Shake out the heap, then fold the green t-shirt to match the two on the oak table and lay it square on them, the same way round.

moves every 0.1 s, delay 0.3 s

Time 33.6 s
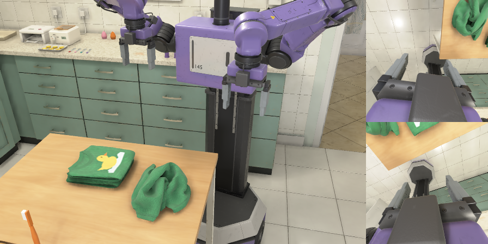C529 R462603527500600500410500544094e424555602 L543611458500600500410500544094e612550505

hold
R501502496
R502505489500500500495
R505511479
R507516469500500500495
R509523460
R511529453500500500495e510504454
R511534450e511508450
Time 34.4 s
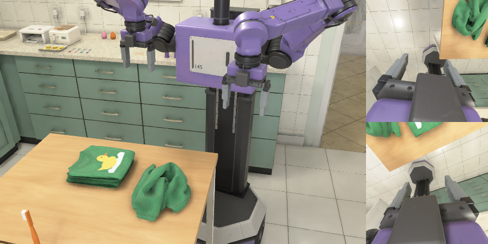C529 R462604525500600500410500544089e424554599 L543611458500600500410500544094e612550505

R512538450499500500495e511512450
R511541452e512515452
R511543454499500500495e512518454
R510544457e512520457
R509546460499500500495e512522460
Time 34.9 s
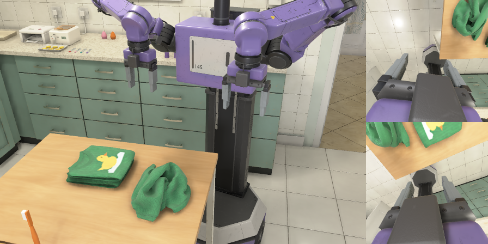C529 R466615508500600501410500544074e429555582 L543611458500600500410500544094e612550505

R508547463e512524463
R507549466499500500496e512526466
R506551470e511528469
R505553472e511530471
R504553476e510530474
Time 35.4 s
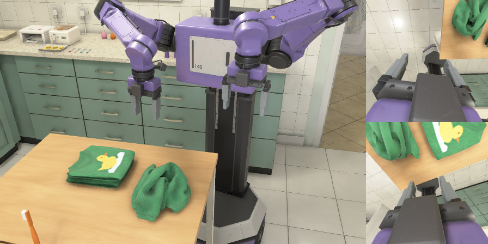C529 R470634490500600501410500544060e434563565 L543611458500600500410500544094e612550505

R504551480499500500496e509529477
R503545485
R502536489
R501525493
hold
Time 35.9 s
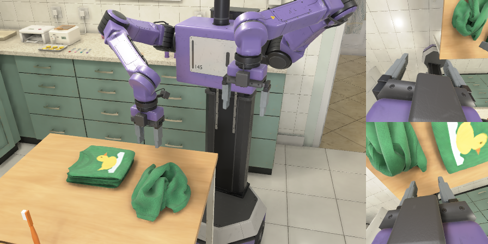C529 R473654480500600501410500544056e439574553 L543611458500600500410500544094e612550505

hold
hold
hold
R500501500
R500504500
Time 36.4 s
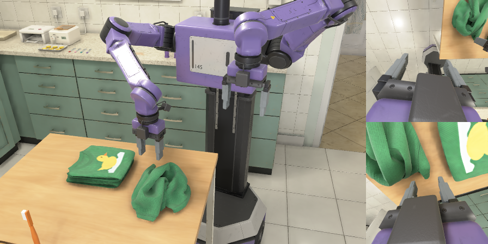C529 R473662477500600500410500544056e440579550 L543611458500600500410500544094e612550505

R500510499500500500497
R500518498
R500525497500500500496
R500530497e502519493
R500531497
R500527497
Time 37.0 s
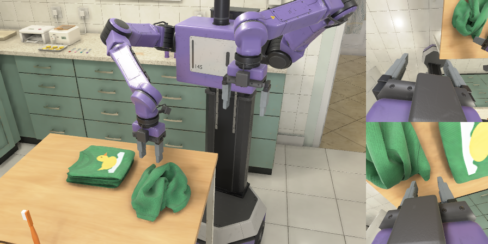C529 R473666477500600500410500544051e441581549 L543611458500600500410500544094e612550505

R500521498
R500513499
hold
hold
hold
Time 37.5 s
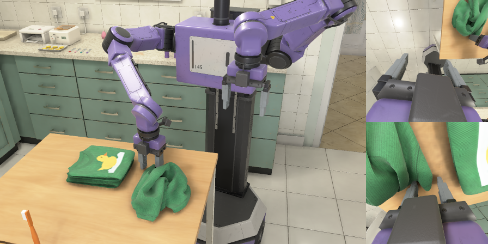C529 R473676476500600500410500544051e442587546 L543611458500600500410500544094e612550505

hold
R500504500501500500487
hold
hold
hold
hold
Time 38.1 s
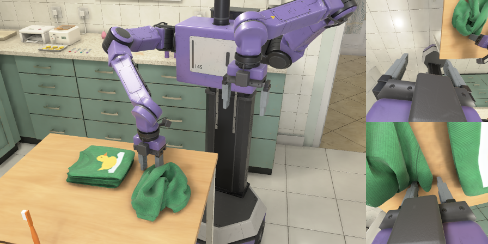C529 R473676476501600499410501544038e442588546 L543611458500600500410500544094e612550505

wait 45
R499504501501500501490
R499504501501500501490
R498504501501500501496
hold
hold
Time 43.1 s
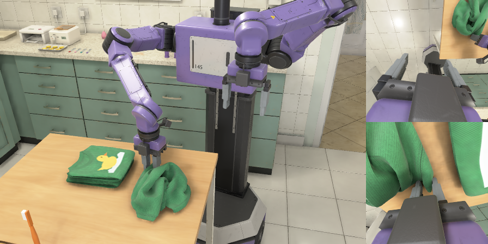C529 R473676476501600499410501544028e442588546 L543611458500600500410500544094e612550505

hold
R498504501501500501490
R498504501501500501490
R498504501501500501497
hold
hold
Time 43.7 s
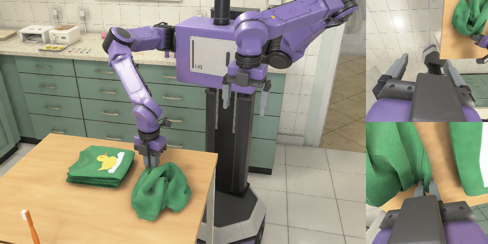C529 R473676476501600499410501544015e442588546 L543611458500600500410500544094e612550505

hold
hold
hold
R498504501501500500494
R498504501501500500494
hold
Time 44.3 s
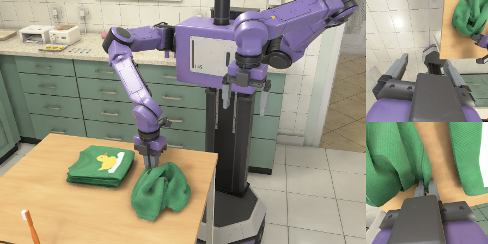C529 R473676476500600499410501544013e442588546 L543611458500600500410500544094e612550505

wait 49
R499498500
R500492498
R502482495
R505471493
R508461491500499500500e507485499
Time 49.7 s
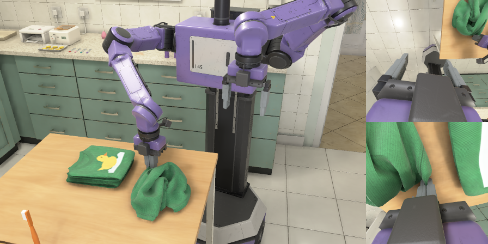C529 R473676476500600499410501544005e442588546 L543611458500600500410500544094e612550505

R510455491500498501500e507485500
R512451490499494501500
R513449489498491501500
R514448489498488501500
R515449490497487501500
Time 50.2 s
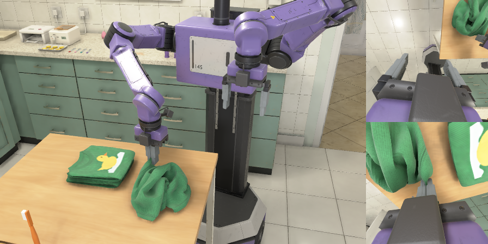C529 R475664473500600500410500543005e444583546 L543611458500600500410500544094e612550505

R513451491497487501500e509483502
R512453492496486501500e505486504
R510456494494486501500
R509458495492485500500
R509460497491485500500
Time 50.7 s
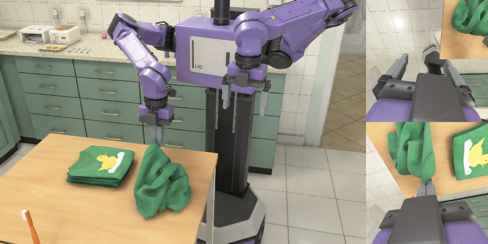C529 R480646469499600496405500530005e448575547 L543611458500600500410500544094e612550505

R509462498491484500500
R509463499491484500500
R508465500491484499500e490491511
R509465501491485499495e490492511
R508466502491485499500e489493512
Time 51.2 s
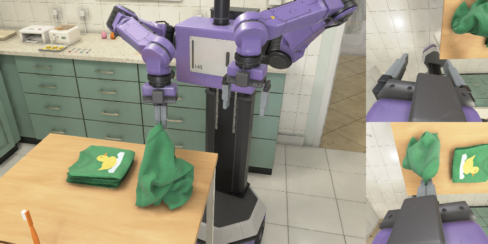C529 R484629467500599486401502510005e447570550 L543611458500600500410500544094e612550505

R508465503491485500500e490493512
R508465504491484500500
R508465504491484500500
R507465504491484499500
R506464505491485498500
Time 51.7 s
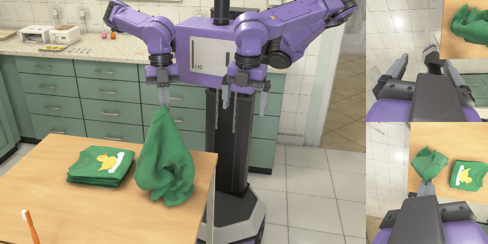C529 R488614468506596474401502487003e444566554 L543611458500600500410500544094e612550505

R506462505490485497500
R506462506490485496500e487499512
R507461507490485495500e487501511
R507461508491485494500e487503510
R507461508491486494500e488502510
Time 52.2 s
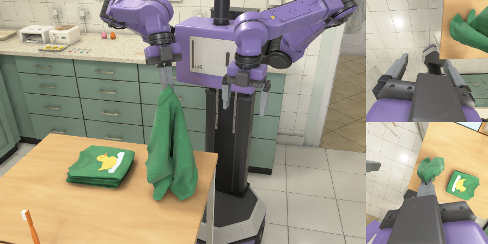C529 R490602469513593465405501468003e440563559 L543611458500600500410500544094e612550505

R507461509491486494500e489502509
R508461510490486494500
R508460511490486494500
R508459511491485493500
R507459512491485494500
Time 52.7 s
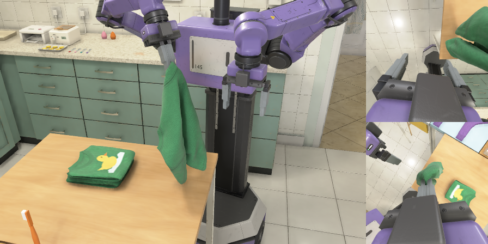C529 R493585472528586457414502449003e435564563 L543611458500600500410500544094e612550505

R507459512491485494500e494504504
R507462512491487494500
R506466511492488494500
R505472510494490495500
R503479508495493496500
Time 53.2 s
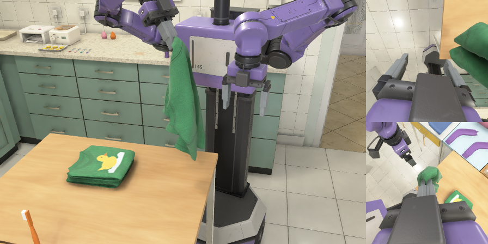C529 R496571476542578454425502434003e432564566 L543611458500600500410500544094e612550505

R502487505497496498500
hold
hold
R501499500500499500500
hold
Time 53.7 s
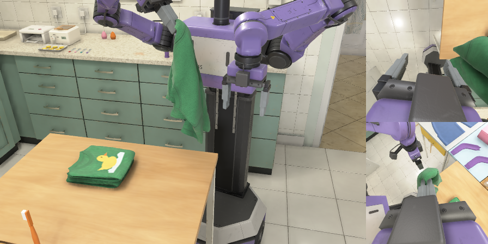C529 R497560480553571453434500425003e431564567 L543611458500600500410500544094e612550505

hold
hold
hold
hold
hold
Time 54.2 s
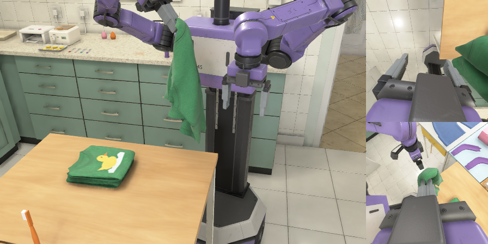C529 R498560480553571454434500425003e431564567 L543611458500600500410500544094e612550505

hold
hold
hold
hold
hold
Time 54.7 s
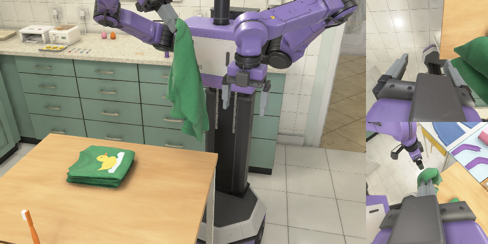C529 R498560480553571454434500425003e431564567 L543611458500600500410500544094e612550505

hold
hold
hold
hold
hold
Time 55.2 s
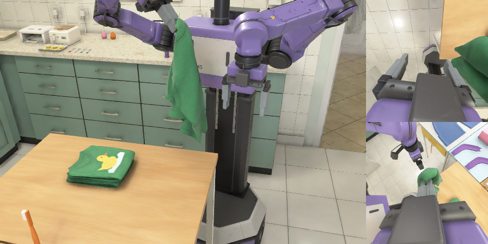C529 R498560480553571454434500425003e431564567 L543611458500600500410500544094e612550505

hold
hold
hold
hold
hold
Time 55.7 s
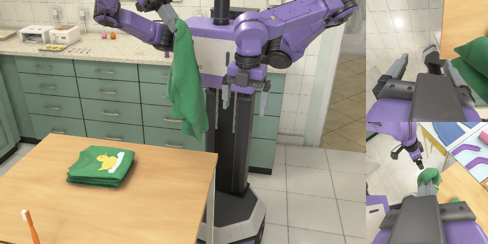C529 R498560480553571454434500425003e431564567 L543611458500600500410500544094e612550505

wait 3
R499500499500503499500 L500500500499501501500
R498500498501506499500 L499501500497502502500
R496500496501511498500 L498502499495504505500
R495500494502515498500 L497504499493506506496
R494501493502519498500 L497505498492508508500
R493502491503522497500e502491507 L496506498490509509494
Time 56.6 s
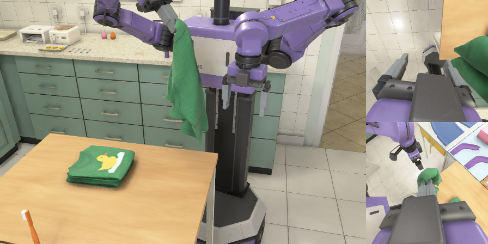C529 R497560480552571452432501427003e431564567 L543611458499600498411500545094e613550505

R492502491503524497500e504489507 L495506498489510510500
R492502490504525496500e506488506 L494506499489511511500
R491501491504526496500e508485507 L493506499489511511500
R492501491504526496500e510484506 L493505499489510511496
R492501492503526497500e512483505 L493505499488510511500
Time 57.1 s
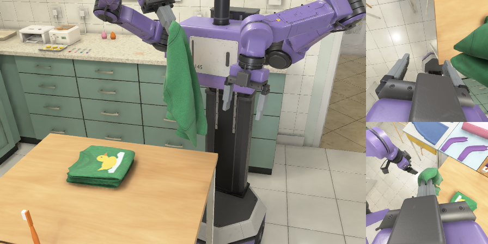C529 R495561476540571443415506448003e432561570 L541614457487598487416496555088e620554506

R492502492503526497500 L493505500488510511500
R491502492503526497500 L493506501489510511500
R491502492504526497500 L492506501489510511496
R491502492504526497500 L492506501489511510500
R491502493504526496500 L492506501489511510500
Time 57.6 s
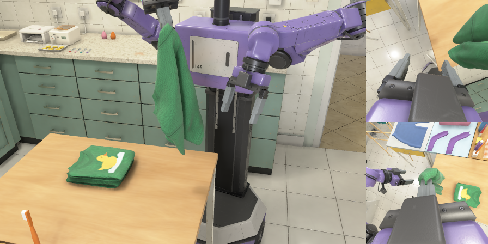C529 R492562473522573435403512480003e435555572 L538616457471592475426494567084e630561506

R491501493503526496500e521486497 L492505501489510510500
R492501494503525497500 L492505501488510511496
R492501494503526497500 L491505502488510511500
R492501494504525497500 L491505502489510511500
R493501494503525495500 L492506503490510511500
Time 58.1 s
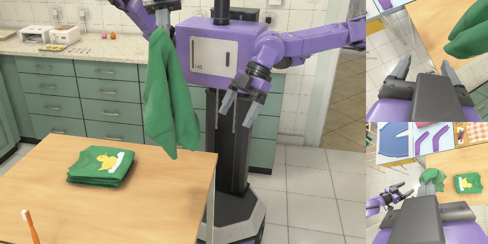C529 R488562470503576435403518515003e443548573 L535618457455583467437496577076e637570507

R494501494503524493500 L492506503491510512496
R494502494502523490500 L491505504492510513500
R495501494501522488500e514499492 L491505505494510513500
R496501494500522486500 L490505505495509513500
R496502494500521485500 L490505506496509514497
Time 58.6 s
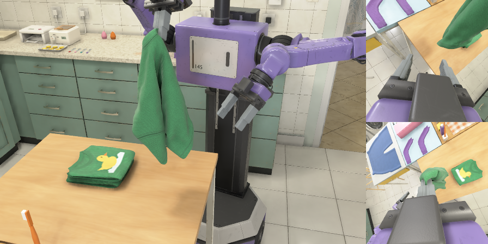C529 R486563467487579440415522547003e453544571 L532620458438570464448499586072e644580508

R497502494500521484500 L490505507496509514500
R497501493499521484500 L490505507497509514500
R497501493499521484500 L490505508497510514500
R497501494499520484500 L489506509497510514496
R497501494499520484500 L489505509496509514500
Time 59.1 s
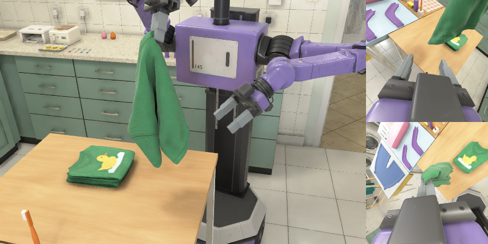C529 R484564465486582445437536569003e458543568 L528622460423555468460496592069e648590510

R497501494499520484500 L489505509496509514500
R497501494500521484500e505504492 L489505510496509514500
R497501494500521484500e504505492 L489505510496509514497
R497501494500521484500 L489505510496509514500
R497501494499520484500 L489506510496509514500
